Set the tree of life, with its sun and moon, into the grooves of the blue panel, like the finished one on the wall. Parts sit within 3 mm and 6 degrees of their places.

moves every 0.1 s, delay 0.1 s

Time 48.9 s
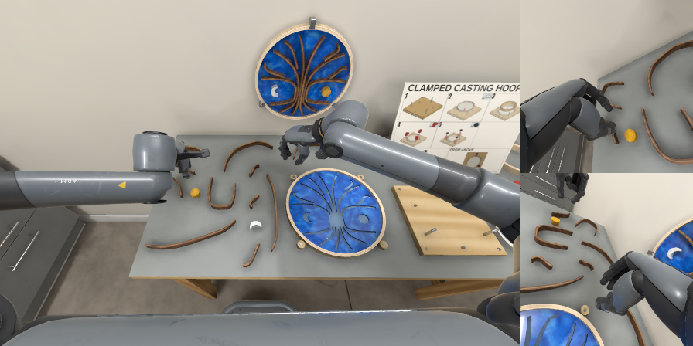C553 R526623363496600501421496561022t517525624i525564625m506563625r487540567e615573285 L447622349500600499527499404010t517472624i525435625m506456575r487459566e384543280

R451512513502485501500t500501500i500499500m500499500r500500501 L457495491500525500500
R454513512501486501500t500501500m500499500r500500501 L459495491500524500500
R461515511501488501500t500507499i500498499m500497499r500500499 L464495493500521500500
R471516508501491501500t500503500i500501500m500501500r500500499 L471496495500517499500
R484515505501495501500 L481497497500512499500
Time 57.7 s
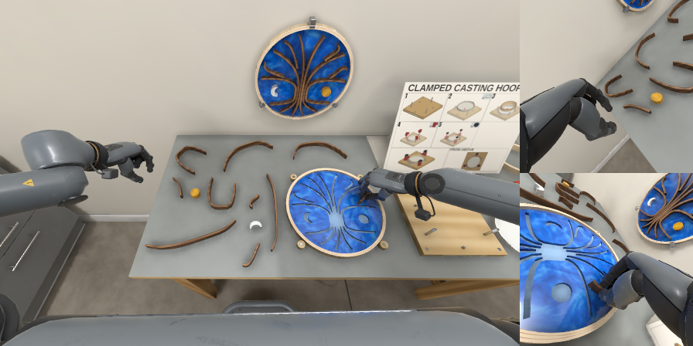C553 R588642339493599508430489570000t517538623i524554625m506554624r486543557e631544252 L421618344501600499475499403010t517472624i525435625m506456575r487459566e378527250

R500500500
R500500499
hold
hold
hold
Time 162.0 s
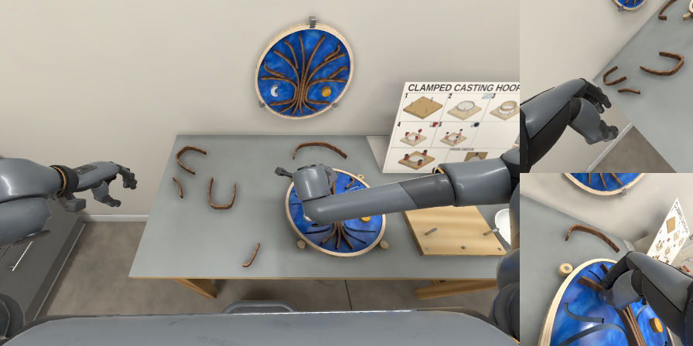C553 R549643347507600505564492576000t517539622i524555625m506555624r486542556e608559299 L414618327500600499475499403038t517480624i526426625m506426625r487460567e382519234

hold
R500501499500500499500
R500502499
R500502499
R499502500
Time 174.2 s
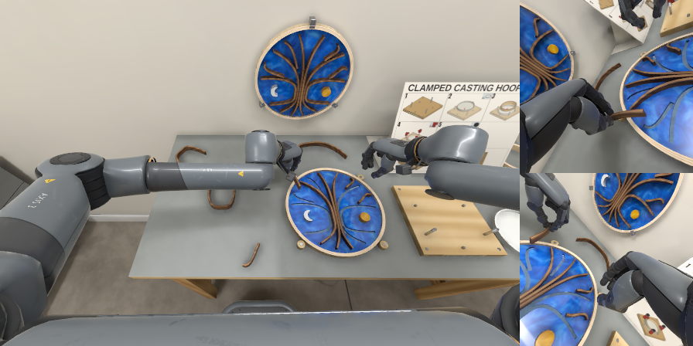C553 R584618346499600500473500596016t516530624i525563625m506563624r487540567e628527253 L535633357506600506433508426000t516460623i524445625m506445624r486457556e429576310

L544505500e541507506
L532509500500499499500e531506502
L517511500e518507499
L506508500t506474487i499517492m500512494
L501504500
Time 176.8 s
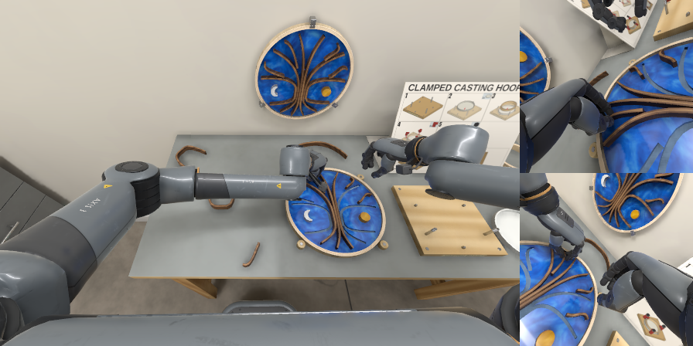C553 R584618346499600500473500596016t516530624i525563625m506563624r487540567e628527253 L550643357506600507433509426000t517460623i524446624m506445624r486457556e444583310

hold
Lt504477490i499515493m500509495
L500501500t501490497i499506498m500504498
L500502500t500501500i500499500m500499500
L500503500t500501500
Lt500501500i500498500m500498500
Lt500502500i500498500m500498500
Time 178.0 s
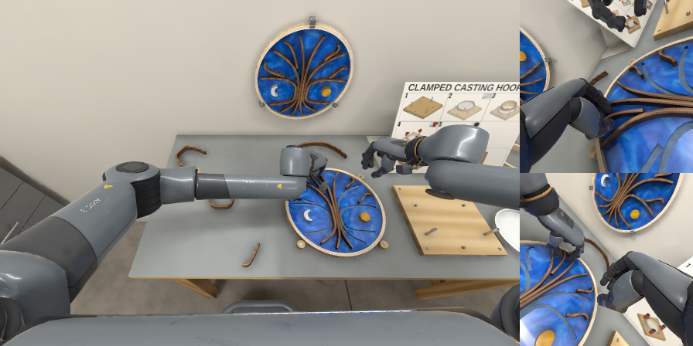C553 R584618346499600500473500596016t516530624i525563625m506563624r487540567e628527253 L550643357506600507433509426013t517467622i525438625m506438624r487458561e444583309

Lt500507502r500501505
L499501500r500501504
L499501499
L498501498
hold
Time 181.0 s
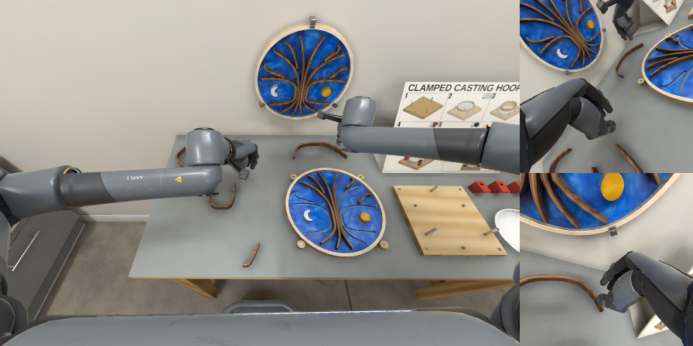C553 R574630393503600504550495586016t516530624i525563625m506563624r487540567e610550299 L489623351504600503451504413015t517469624i525438625m506438624r487459567e393565290

R497514515501508500500 L446496494499495501500e470473465
R499512507501503500500 L446496493498495501500e474470464
R501506501501501500500 L446496494498494501500e479470464
L446495494499494501500e483468464
L445496494499494501500e487465464
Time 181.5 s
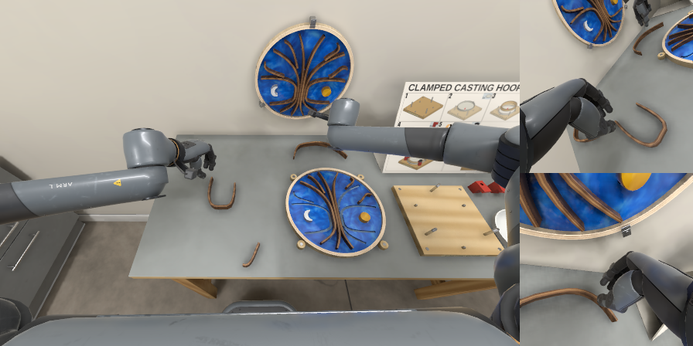C553 R574635397503600505557494582016t516530624i525563625m506563624r487540567e604555303 L459621348502600501461502408015t517469624i525438625m506438624r487459567e379549270

R500500500 L444496495499494501500
L445496495499494501500
L447496495499494501500
L454496495499495501500
L462497496499496501500
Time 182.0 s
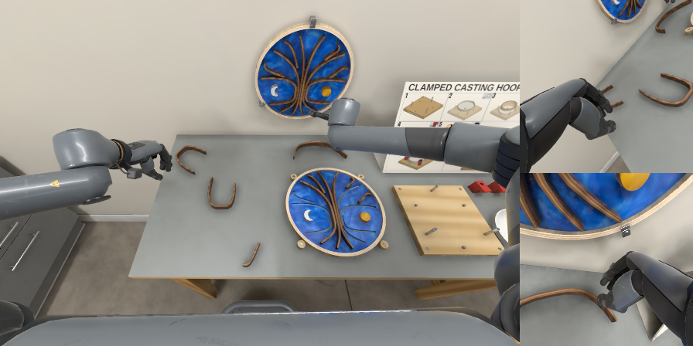C553 R574635397503600505557494582016t516530624i525563625m506563624r487540567e605554303 L432619345501600500471500404015t517469624i525438625m506438624r487459567e377534255

L473498497499497501500
L483499499
L492500500500499500500
hold
L500500499
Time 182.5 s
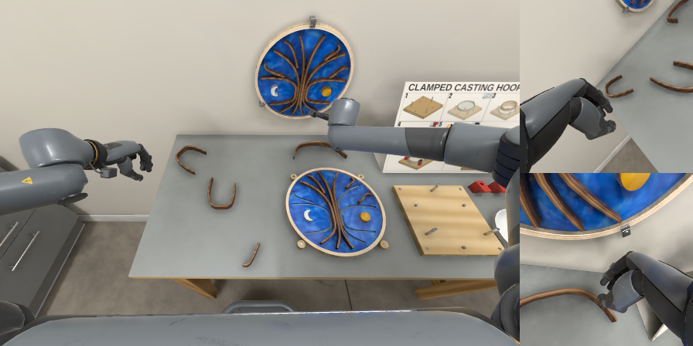C553 R574635397503600505557494582016t516530624i525563625m506563624r487540567e605554303 L421618345501600499475500403015t517469624i525438625m506438624r487459567e378528250

hold
R500501500
R500504500
R500508500
R500513500500500499500e496503502
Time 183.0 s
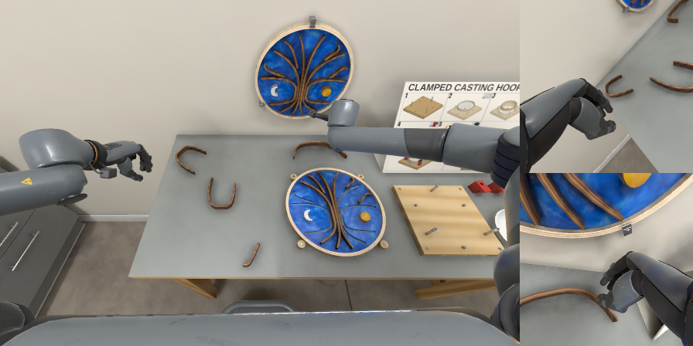C553 R574637397503600505557494582016t516530624i525563625m506563624r487540567e604555303 L421618344500600499475500403015t517469624i525438625m506438624r487459567e378528250

R501516500
R500516500
R500514499
R500509499
R500505500
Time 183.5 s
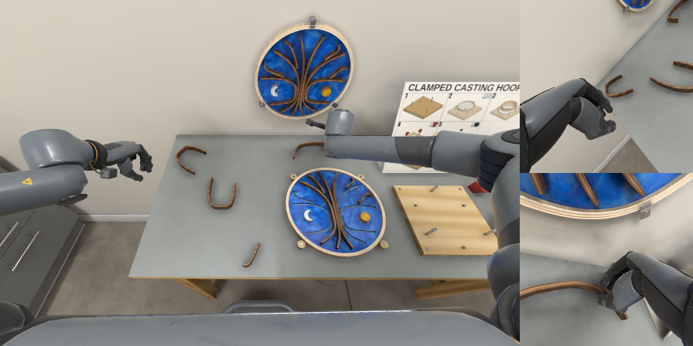C553 R574644397504600505557494582016t516530624i525563625m506563624r487540567e602559304 L421618344500600499475500403015t517469624i525438625m506438624r487459567e378528250

hold
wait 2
Rt500505500i499494500m500496501
hold
Ri499494500m500495500
Rt500505500i499494500m500494500
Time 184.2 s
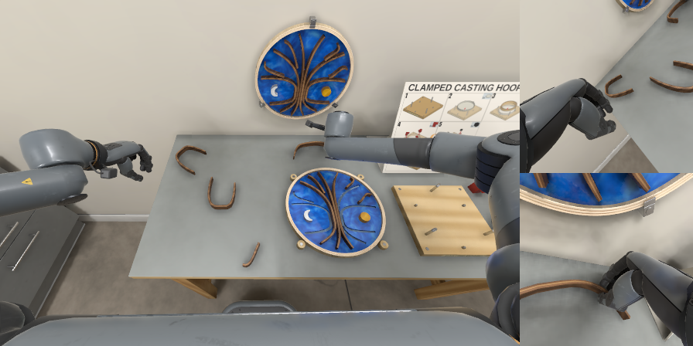C553 R574645397504600505557494582010t516534624i525559625m506560625r487540567e602559304 L421618344500600499475500403015t517469624i525438625m506438624r487459567e378528250

Ri499494500m500494500
Rt501500500i500498499m500494500
Rt501507498i500495498m500497498
Rt503519493i499490496m500494496r500500498
R500501500t504529487i499486494m500490493r500500497
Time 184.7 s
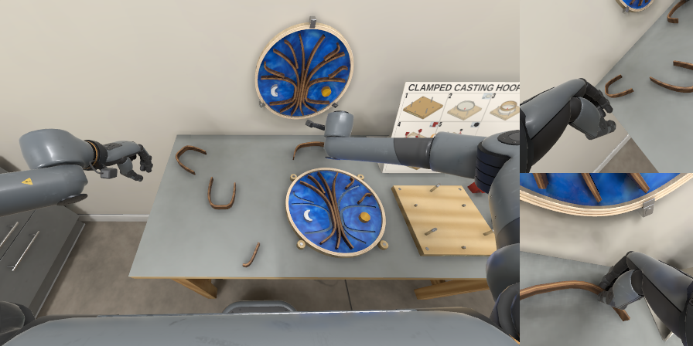C553 R574645397504600505557494582003t516535624i524554625m506554625r487540567e602559304 L421618344500600499475500403015t517469624i525438625m506438624r487459567e378528250

Rt504530486i499484493m500488493
Ri499483493m500487493r500500497
Rr500500497
Rr500500497
Rr500500497
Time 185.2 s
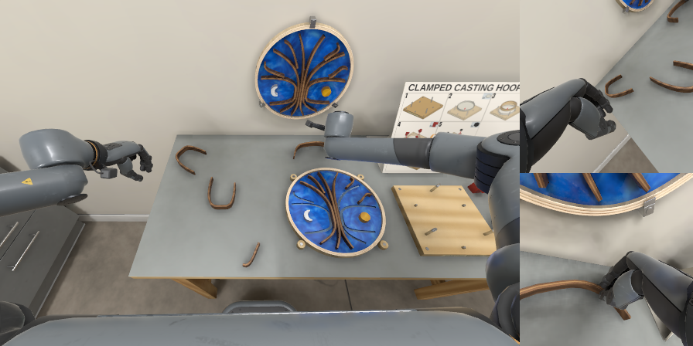C553 R574645397504600505557494582000t516538623i524554625m506554624r487541562e602559304 L421618344500600499475500403015t517469624i525438625m506438624r487459567e378528250

hold
R501498500r500501497
R501494500
R500488497
R500483493r500501499
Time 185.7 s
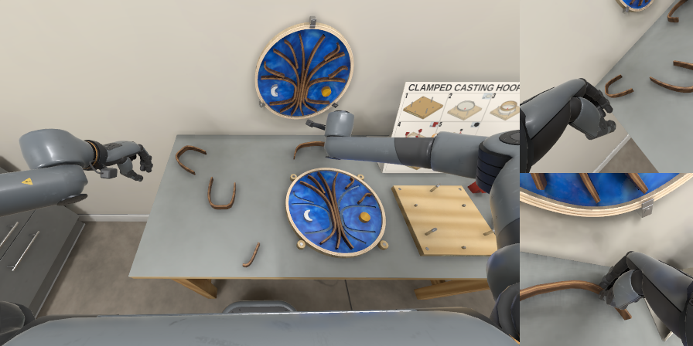C553 R574644397504600505557494582000t516538623i524554625m506554624r487541558e602559304 L421618344500600499475500403015t517469624i525438625m506438624r487459567e378528250

R499479487500498500500
R500475480499497500500e517480488
R500471474499493500500e522477482
R500467469499487501500e528474472
R500467467499481501500e527472467
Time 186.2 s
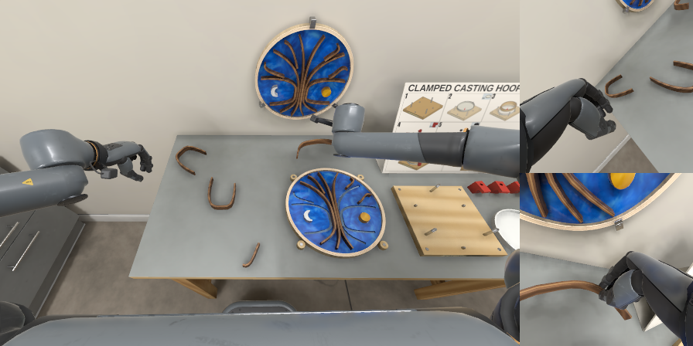C553 R574632389504600505552494585000t516538623i524554625m506554624r486542557e611550298 L421618344501600499475500403015t517469624i525438625m506438624r487459567e378528250

R499468468499477501500
R499472468499474501500
R499477468499472501500
R499485467499470501500
R500495465500470501500
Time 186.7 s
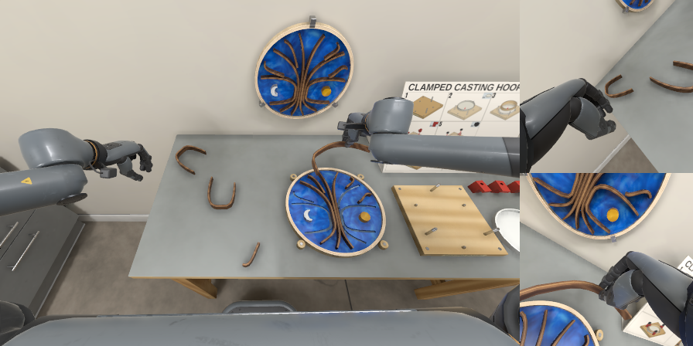C553 R573614369500600505505495600000t516538623i524554625m506554624r486542557e625534273 L421618344501600499475500403015t517469624i525438625m506438624r487459567e378528250

R500507466500470501500
R500517467500471501500
R500525469500472501500
R500530470501474501500
R499531474501477501500
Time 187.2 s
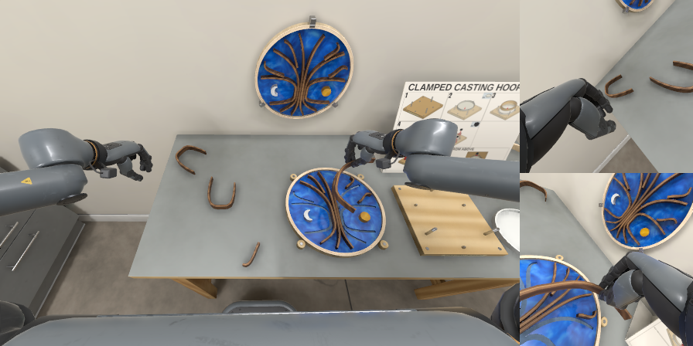C553 R572620353496600505457494590000t516538623i524554625m506554624r486542557e628531262 L421618344501600499475500403015t517469624i525438625m506438624r487459567e378528250

R500530479500482501500
R499526486500488501500
R499520493500493500500
R499513496
R500506499
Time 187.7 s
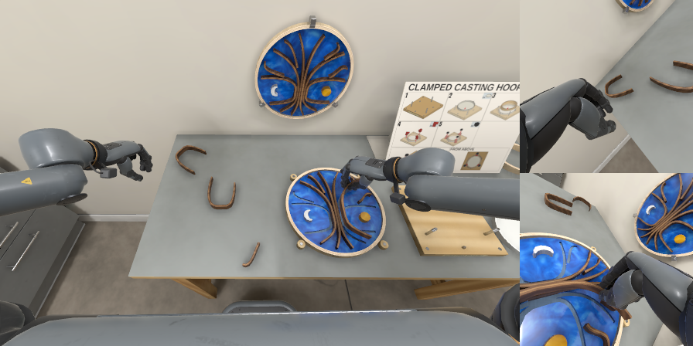C553 R572635343493600505432492573000t516538623i524554625m506554624r486542557e628534264 L421618344500600499475500403015t517469624i525438625m506438624r487459567e378528249

hold
R500499500
hold
hold
R500501500
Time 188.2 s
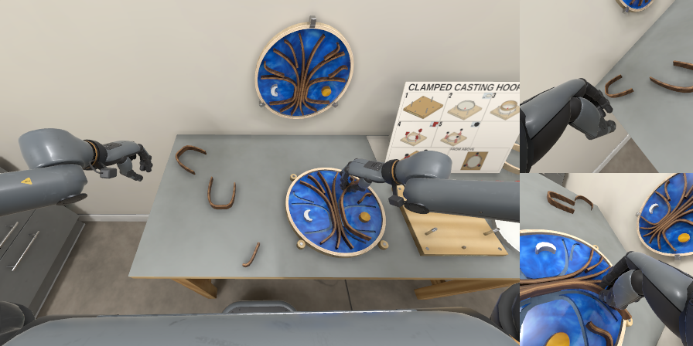C553 R572636343493600505432492573000t516538623i524554625m506554624r486542557e628534264 L421618344500600499475500403015t517469624i525438625m506438624r487459567e378528250

R502502500500500501500
R502504500
R501505500499500501500
R501505499
R500504500
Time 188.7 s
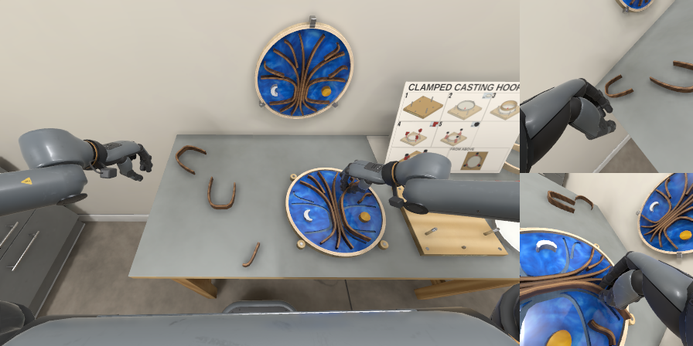C553 R573638343492600504433491573000t516538623i524554625m506554624r486542557e628534265 L421618344500600499475500403015t517469624i525438625m506438624r487459567e378528249

R500505500
R499505500
R499505500
R499505500
R500505501t505528487i499482492
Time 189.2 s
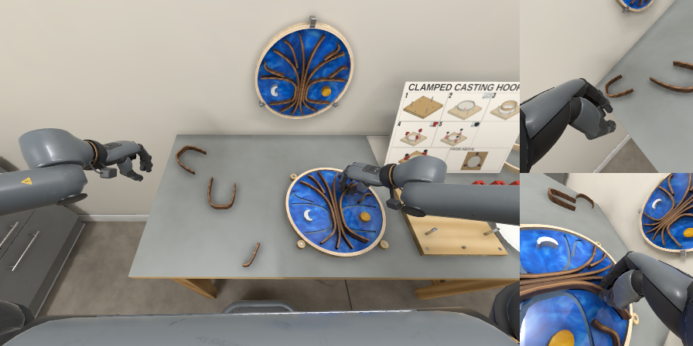C553 R572641343492600504433492573000t516538623i524554625m506554624r486542557e628536266 L421618344500600499475500403015t517469624i525438625m506438624r487459567e378528250

R500505500
R500504500
R500505500
R500504500
R500500500
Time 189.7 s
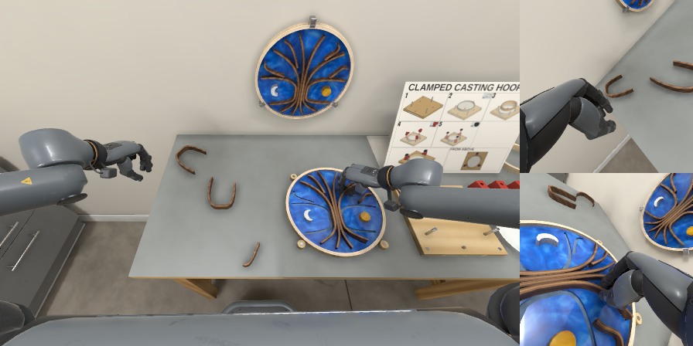C553 R572643343492600504433491573000t516538623i524554625m506555624r486542557e628539266 L421618344501600500475500403015t517469624i525438625m506438624r487459567e378528250

hold
hold
hold
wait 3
R501500499500500501500
hold
